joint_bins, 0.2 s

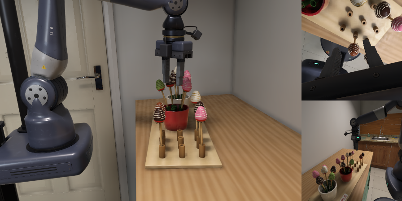R joints 9 20 86 3 77 -44, 458 -48 234, -4 6 -100, 56 -82 -7, 44. Torso joints 526. Base. Camera 283 -774 371, 13 96 -26, 99 -15 -5

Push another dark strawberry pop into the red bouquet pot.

146 116 149 122 114 111 102 128 128 128 128
